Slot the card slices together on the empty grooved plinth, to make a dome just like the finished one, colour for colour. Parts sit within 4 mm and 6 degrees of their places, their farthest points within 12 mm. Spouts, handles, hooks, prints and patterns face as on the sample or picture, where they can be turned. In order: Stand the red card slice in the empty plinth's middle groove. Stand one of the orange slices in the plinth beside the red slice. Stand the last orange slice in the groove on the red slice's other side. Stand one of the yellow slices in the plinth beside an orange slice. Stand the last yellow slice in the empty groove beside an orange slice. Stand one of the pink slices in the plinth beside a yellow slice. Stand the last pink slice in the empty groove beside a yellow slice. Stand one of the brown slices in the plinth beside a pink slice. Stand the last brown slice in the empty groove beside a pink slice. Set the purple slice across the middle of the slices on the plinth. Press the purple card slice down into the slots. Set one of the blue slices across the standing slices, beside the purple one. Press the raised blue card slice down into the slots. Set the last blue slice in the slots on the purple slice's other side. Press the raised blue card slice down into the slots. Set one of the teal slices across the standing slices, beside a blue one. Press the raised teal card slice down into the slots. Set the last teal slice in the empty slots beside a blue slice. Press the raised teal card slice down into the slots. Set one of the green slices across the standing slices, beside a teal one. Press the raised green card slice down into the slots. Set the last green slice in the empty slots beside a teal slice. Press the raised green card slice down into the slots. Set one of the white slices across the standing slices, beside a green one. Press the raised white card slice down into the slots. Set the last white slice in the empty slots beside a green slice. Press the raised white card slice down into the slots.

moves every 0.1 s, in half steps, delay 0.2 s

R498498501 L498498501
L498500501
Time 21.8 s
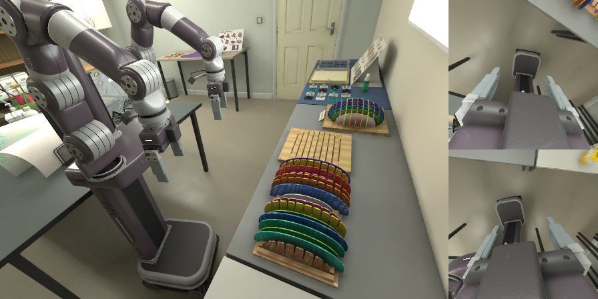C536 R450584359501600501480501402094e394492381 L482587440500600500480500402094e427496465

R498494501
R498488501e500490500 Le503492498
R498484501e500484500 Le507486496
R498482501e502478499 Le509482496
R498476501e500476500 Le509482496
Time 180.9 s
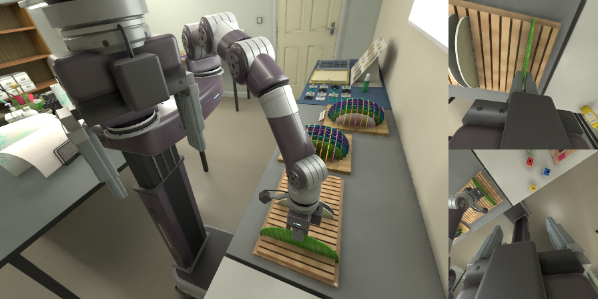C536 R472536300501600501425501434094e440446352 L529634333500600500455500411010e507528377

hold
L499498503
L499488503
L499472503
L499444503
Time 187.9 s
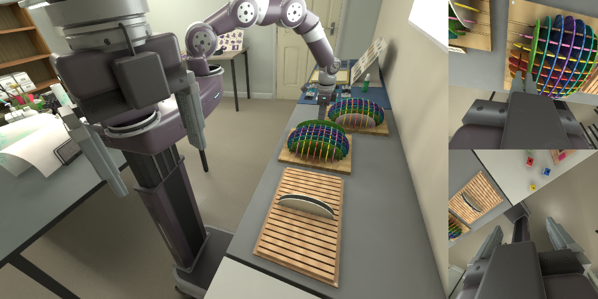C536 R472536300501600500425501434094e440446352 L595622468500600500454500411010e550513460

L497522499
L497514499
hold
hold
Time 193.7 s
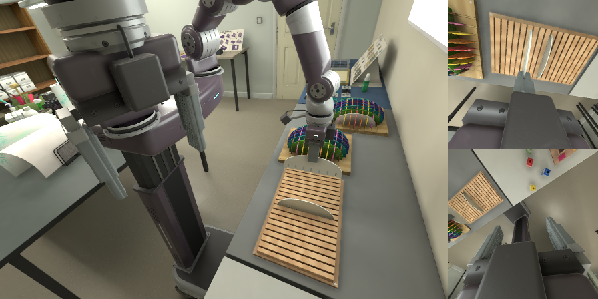C536 R472536300501600501425501434094e441446352 L553607381500600499454499411002e525490402

Re500502500 L545498602e540492560
L548498603
L548500603
L548500603
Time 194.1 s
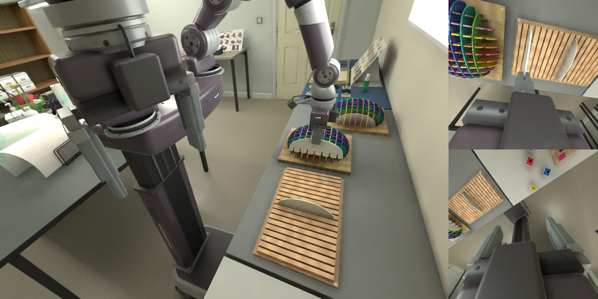C536 R472536300501600501425501434094e440446352 L562606399500600499455499411002e532488415

L545500602
L545500602
L546500601
L546500601
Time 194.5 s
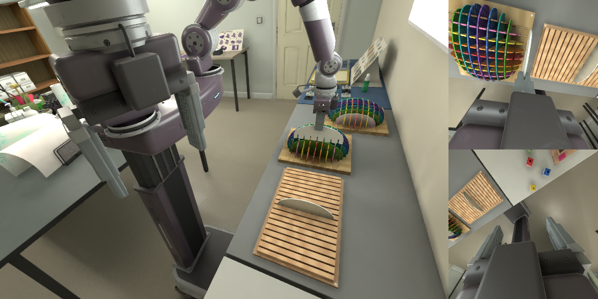C536 R472536300501600501425501434094e440446352 L573606422500600499455499411002e539488429

L546500601
L545500600
L545502600
L545508600
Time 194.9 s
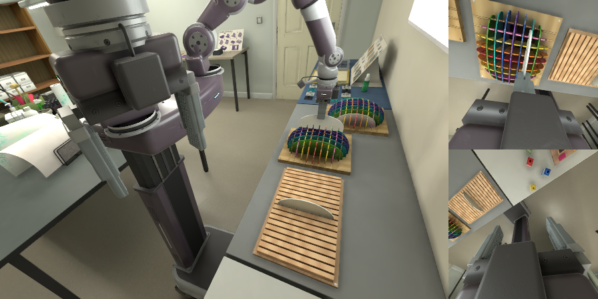C536 R472536300501600501425501434094e440446352 L583606443500600499455499411002e543491443

L544518598
L541532590
L532542570
L518542541
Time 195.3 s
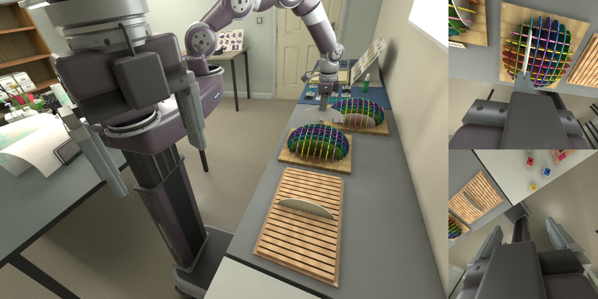C536 R472536300501600501425501434094e440446352 L592609463499600499455499411002e547498455

L507530517502500496500
L499514506
hold
hold
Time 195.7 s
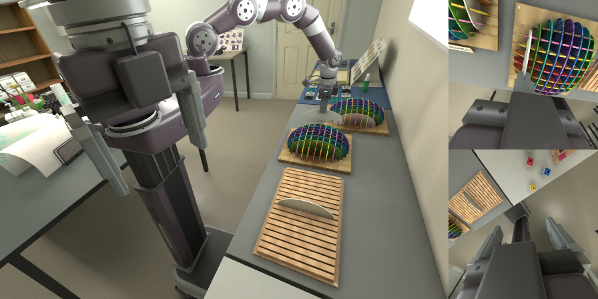C536 R473536300501600500425501434094e440446352 L596617471501600500454500411002e549508461

hold
hold
L499498498
L498498497
hold
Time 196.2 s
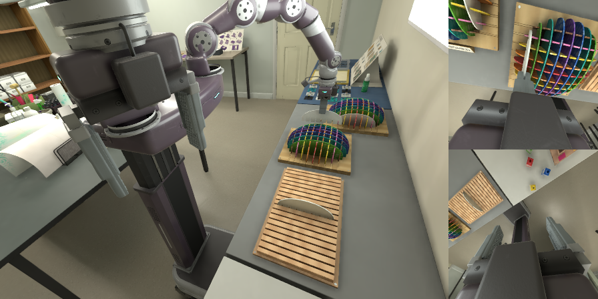C536 R472536300501600500425501434094e440446352 L596617471501600500455500411002e549509461

hold
hold
L497502499
L496508498
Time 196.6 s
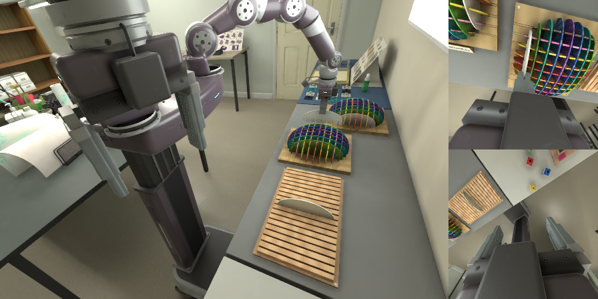C536 R472536300501600500425501434094e440446352 L596617470501600500455500411002e549509461

L496516498
L497524499
L498534501
L498542501
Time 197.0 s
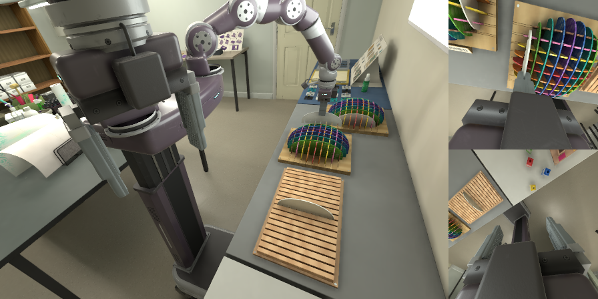C536 R472536300501600500425501434094e440446352 L596619470501600500455500411002e549510461

L497538499
L497528499
L497514499
hold
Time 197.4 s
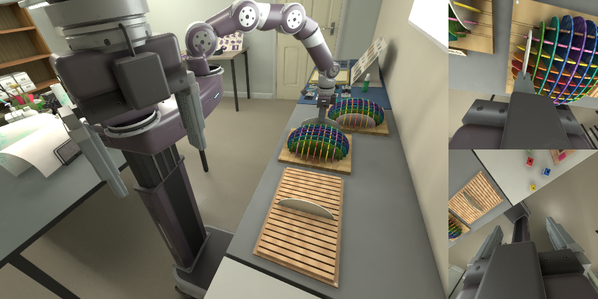C536 R472536300501600500425501434094e440446352 L596627470501600500455501411002e550517461

L497500499
hold
L497500499500500500510
L497500499500500500508
hold
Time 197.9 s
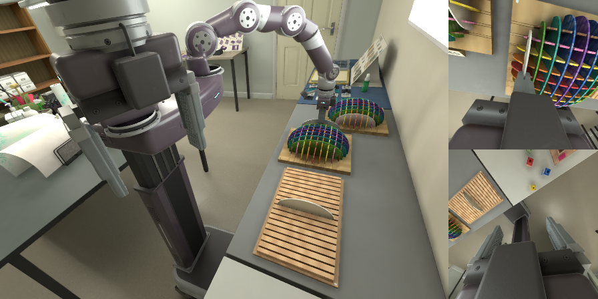C536 R472536300501600500425501434094e440446352 L596628470501600500455501411002e550519461

hold
L498494501
L498478501
L498462501
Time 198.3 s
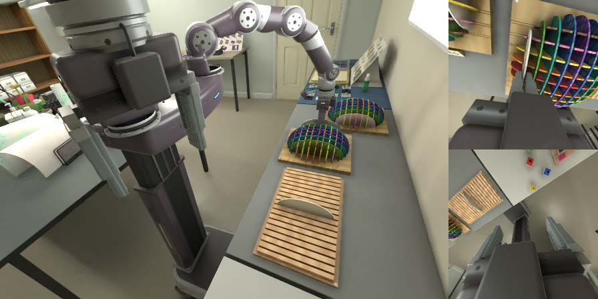C536 R472536300501600500425501434094e440446352 L596629470501600500455501411010e550519461

L504468509
L508486519
L506504516
L502516506
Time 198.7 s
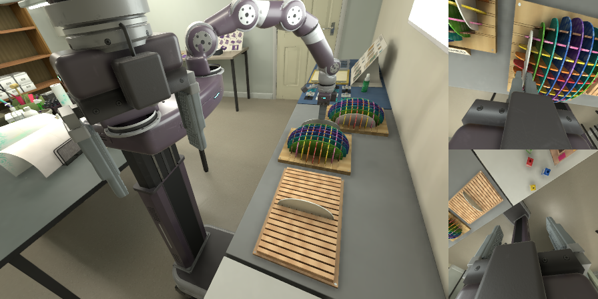C536 R472536300501600500425501434094e440446352 L597623472501600500455501411010e550515462

L498528501
L497538499
L497534499
L497524499
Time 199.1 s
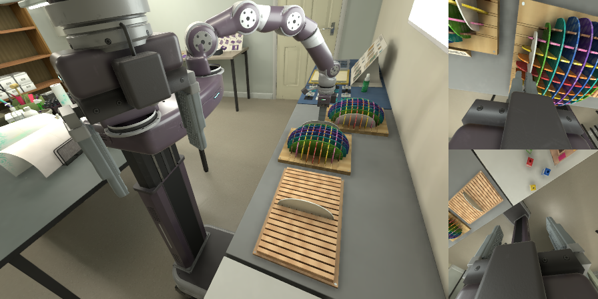C536 R472536300501600500425501434094e440446352 L597627473501600500455500411010e550519463

L496514501
hold
hold
L494486499
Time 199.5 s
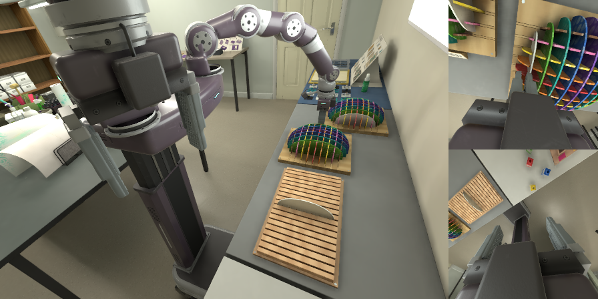C536 R472536300501600500425501434094e440446352 L598631473501600500455501411010e550524463

L492466496
L486442476
L474432450
L460450423
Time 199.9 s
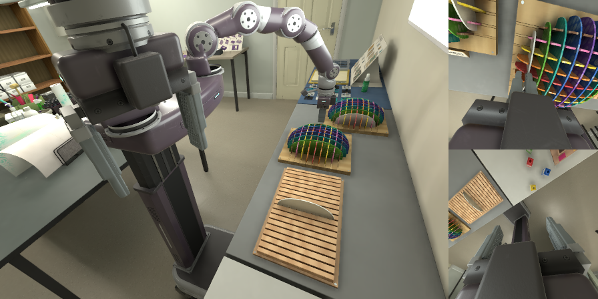C536 R473536300500600500425501434094e440446352 L597627472501600500455501411010e550520463

L452476404
L449492395
L449498395
L448500398
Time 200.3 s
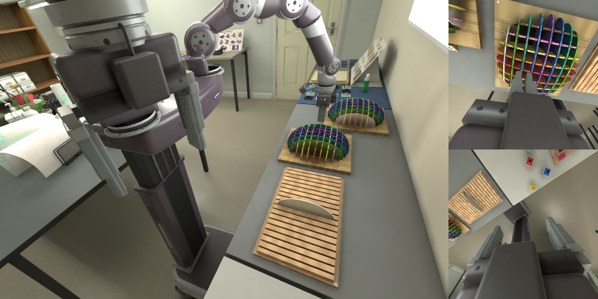C536 R472536300501600500425501434094e440446352 L589619456501600501455501411010e548506454

L448498398
L448496398
L447498396
L447500396
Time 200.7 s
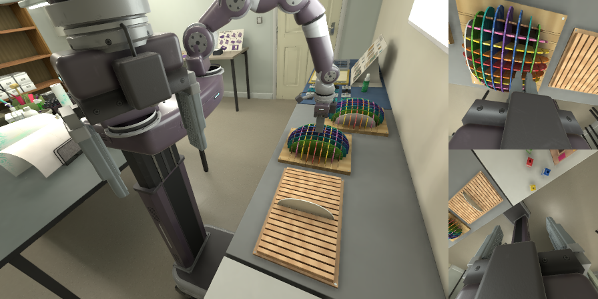C536 R472536300500600500425501434094e440446352 L580619437501600501455501411010e546501439

L451500398
L450498396497500502500
L449498399
L447498396
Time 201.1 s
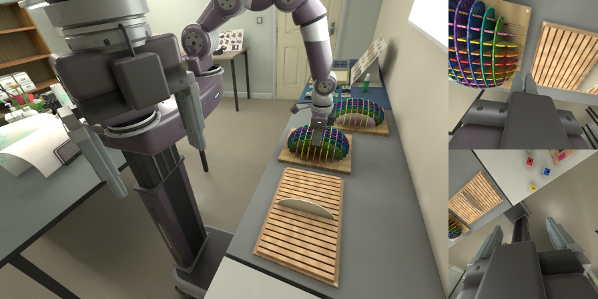C536 R472536300501600500425501434094e440446352 L568619413501600501455501411010e541498424

L450500396
L450498396
L450498396
L448500398
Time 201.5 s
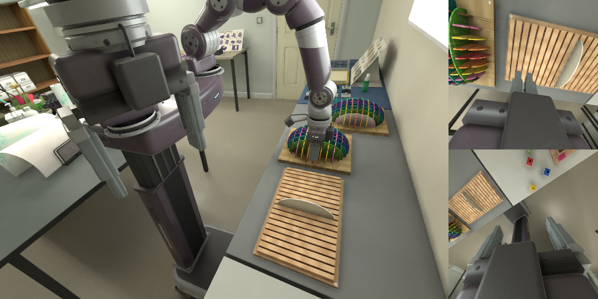C536 R472536300501600500425501434094e440446352 L558619392501600500455501411010e534498409

L451502398
L454510406
L459520421
L473536449
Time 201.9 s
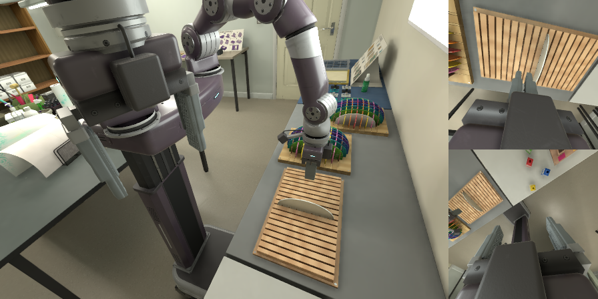C536 R472536300501600500425501434094e440446352 L548619370501600501455501411010e525501396

L487550477
L497556492
L500554500
L498548501
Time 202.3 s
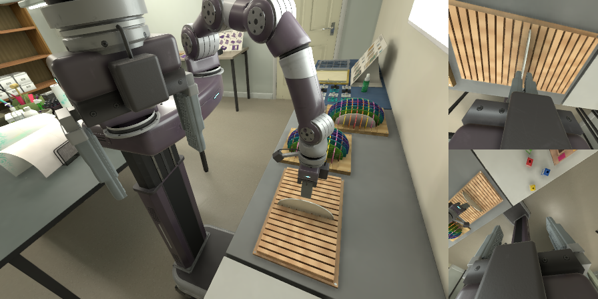C536 R472536300501600501425501434094e440446352 L543628361500600500455501411010e520509388

L498538501
L498520501
L499506503
hold
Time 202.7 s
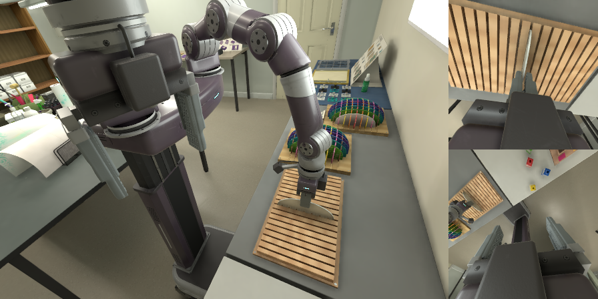C536 R472536300501600501425501434094e440446352 L543637360500600500455500411010e521519387

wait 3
L499498503
hold
hold
L499498503500500500490
hold
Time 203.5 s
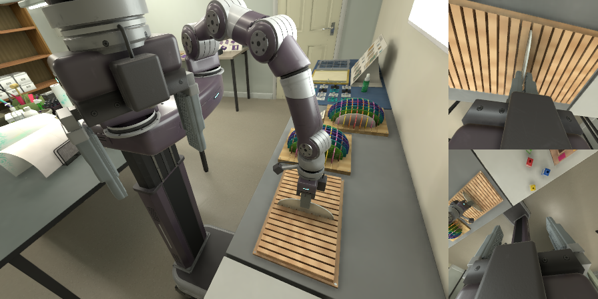C536 R472536300501600501425501434094e440446352 L543638361500600500455500411010e521520387

hold
L499498503
L499488503
L498472504
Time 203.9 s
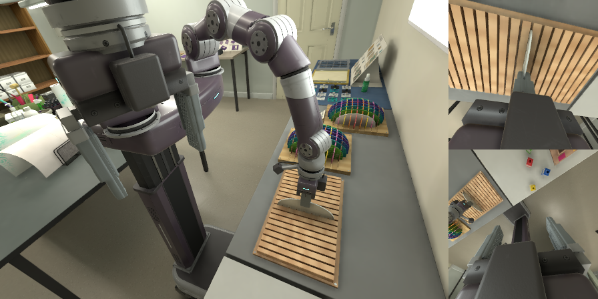C536 R472536300501600501425501434094e440446352 L543638361500600500455500411002e521520387

L500446507
L504418514
L513410534
L525418563
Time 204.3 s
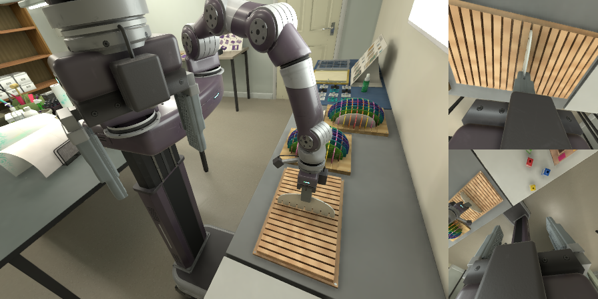C536 R472536300501600501425501434094e440446352 L544630361501600499455500411002e521514388

L536442582
L542464595
L545484602
L546494604
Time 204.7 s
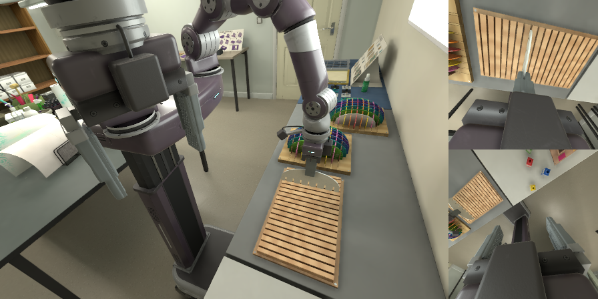C536 R472536300501600501425501434094e440446352 L548616372501600499455499411002e524498396

L546498604
L546498604
L546498604
L547500606
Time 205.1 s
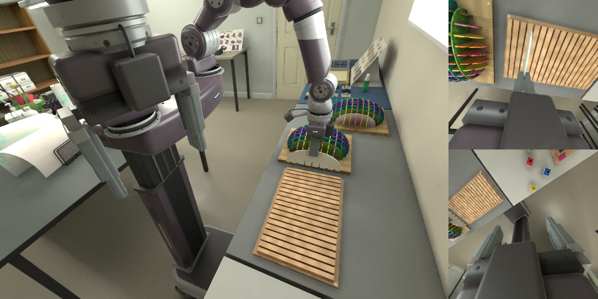C536 R472536300501600501425501434094e440446352 L559614395500600499455499411002e532494410

L546504604
L545506602
L539510590503500498500
L527514561
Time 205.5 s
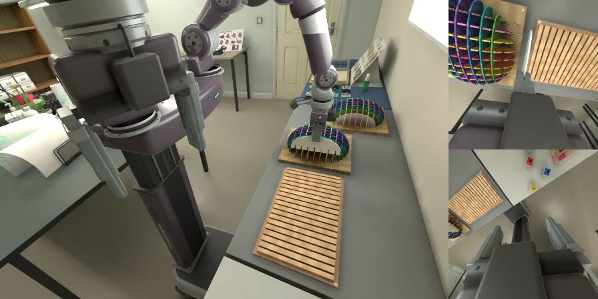C536 R472536300501600501425501434094e440446352 L569614416500600499455499411002e539494424

L513512534
L504504514
hold
hold
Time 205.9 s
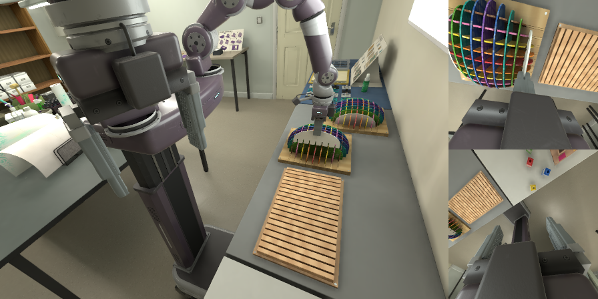C536 R472536300501600500425501434094e440446352 L574617428501600500455500411002e543497433

hold
hold
L498504501
L497510499
L497518499
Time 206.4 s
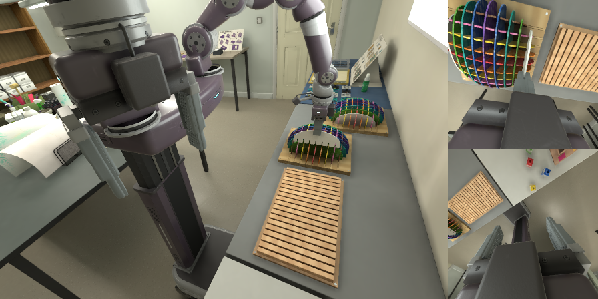C536 R472536300501600500425501434094e440446352 L574617428501600500455501411002e543497433

L498524501
L498534501
L500540500
L498538501
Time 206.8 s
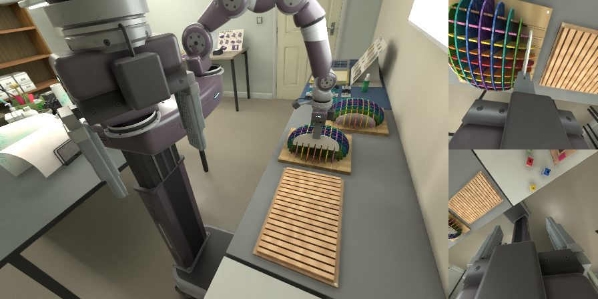C536 R472536300501600501425501434094e440446352 L574621428501600501455501411002e544501433

L498528501
hold
L498504501
hold
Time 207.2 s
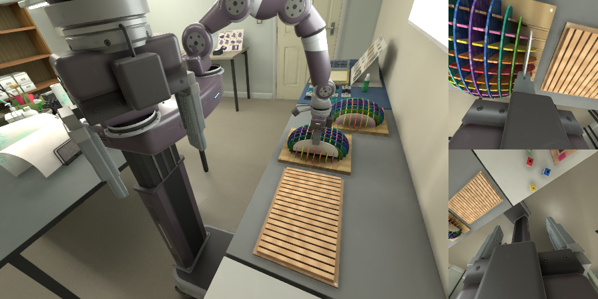C536 R472536300501600501425501434094e440446352 L574628428501600500455501411002e545507433

L498498501
L498498501500500500510
L498498501500500500508
hold
hold
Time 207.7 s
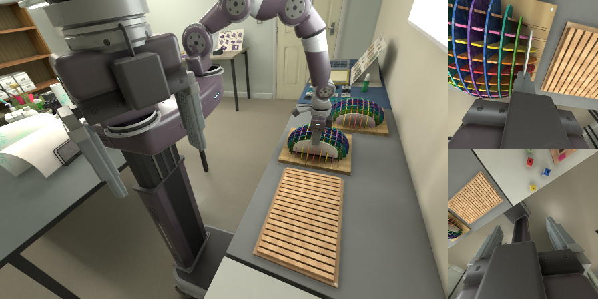C536 R472536300501600500425501434094e440446352 L574629428501600500455501411012e546508433

L498494501
L498478501
L497464499
L494470492
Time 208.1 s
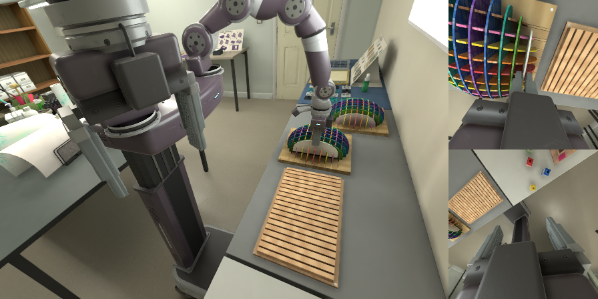C536 R472536300501600500425501434094e440446352 L574628428501600501455501411010e545508433

L489486483
L489504488
L494516494
L498530501
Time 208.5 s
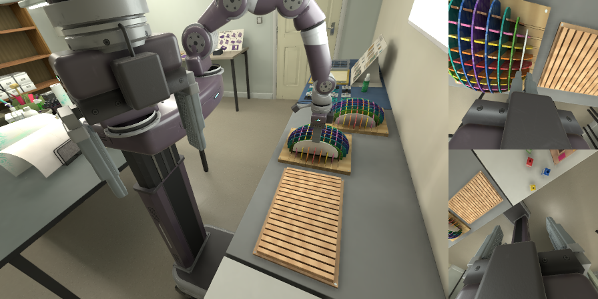C536 R472536300501600500425501434094e440446352 L574623426501600501455501411010e544503431

L501538502
L497536502
L498526501
hold
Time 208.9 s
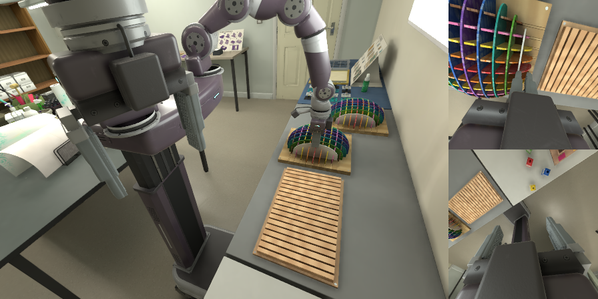C536 R472536300501600501425501434094e440446352 L573629425501600501455501411010e545508431

L499506503
hold
hold
L498480504
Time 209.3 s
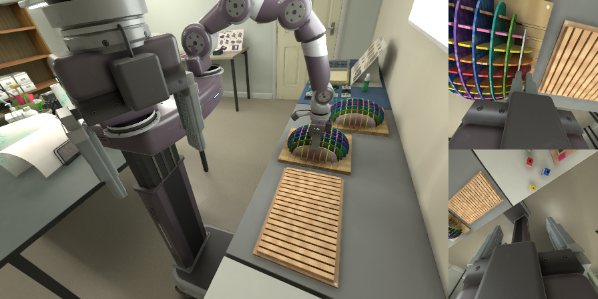C536 R472536300501600501425501434094e440446352 L573631425501600501455501411010e545510430

L498456504
L499440503
L496442501
L496462501
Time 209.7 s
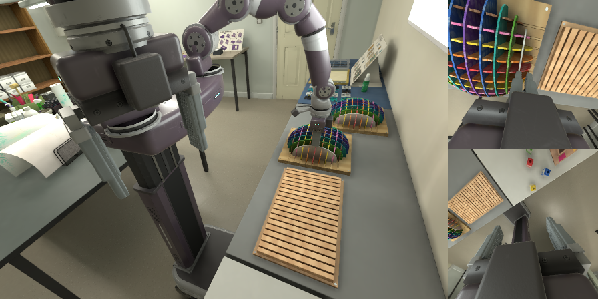C536 R473536300500600501425501434094e440446352 L573626425501600500455501411010e545506431

hold
hold
hold
hold
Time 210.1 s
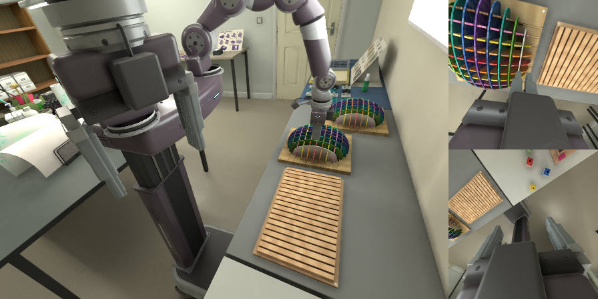C536 R472536300501600501425501434094e440446352 L573619425501600500455501411010e543499431

hold
hold
hold
L497498499
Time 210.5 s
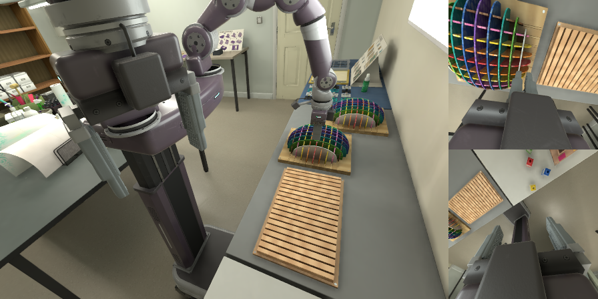C536 R472536300501600500425501434094e440446352 L573620425501600500455501411010e543500431

hold
hold
hold
Re500502500 L483492504499500498540e503486501
L465484509499500498540
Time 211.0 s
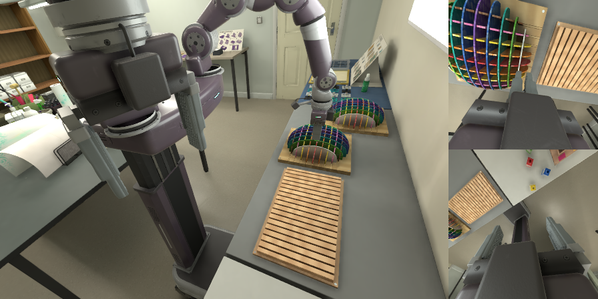C536 R472536300501600501425501434094e440446352 L573619425501600501455501411010e543499431

L440474514500500500540
L419466519500500500520
L405462520
L402460523
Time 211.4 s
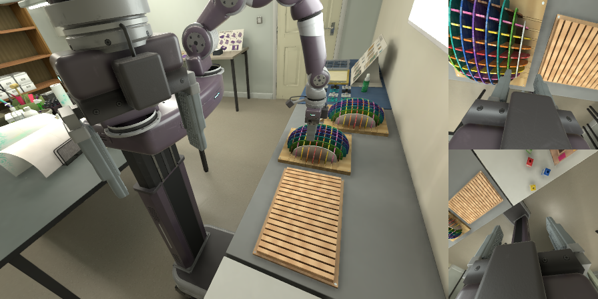C536 R472536300501600500425501434094e440446352 L566617427501600500455501411050e541494432

L404462521
Re502494499 L410464520e452460511
L429472516e452470511
Re498498501 L452482511e462482508
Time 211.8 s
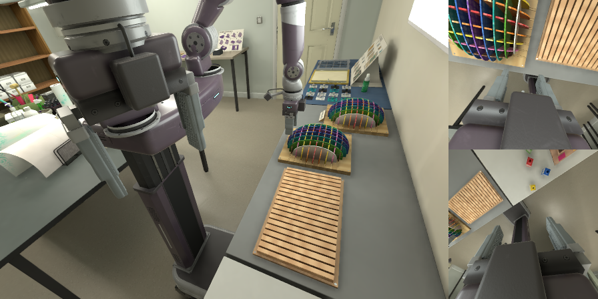C536 R472536300501600501425501434094e440446352 L547609431502600500455501411060e534483433

L476492507
L492496503
L498500501
Le506500498
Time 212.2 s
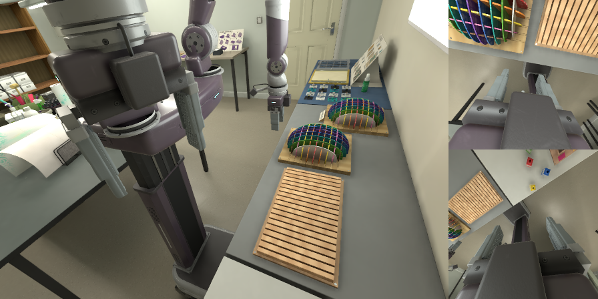C536 R472536300501600500425501434094e441446352 L536605433502600500455501411060e525478435

Le511500498
Le511500498
Le511498498
hold
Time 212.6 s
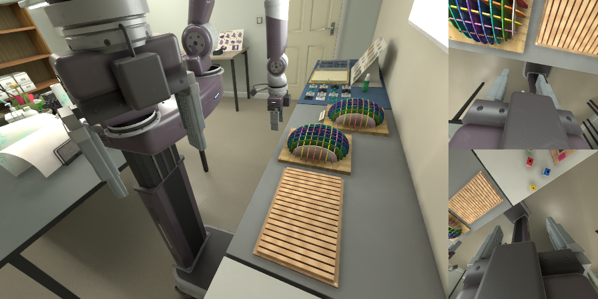C536 R472536300501600501425501434094e441446352 L536605433501600500455501411060e524479436

hold
hold
hold
hold
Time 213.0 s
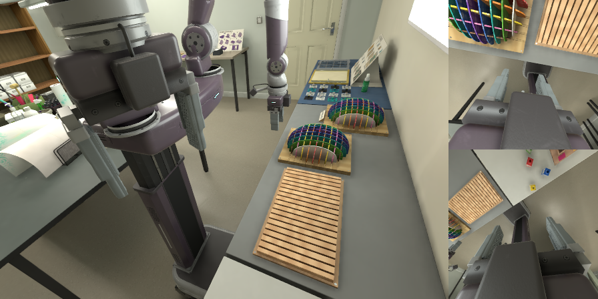C536 R472536300501600501425501434094e441446352 L536605433501600500455501411060e524479436

hold
hold
hold
hold
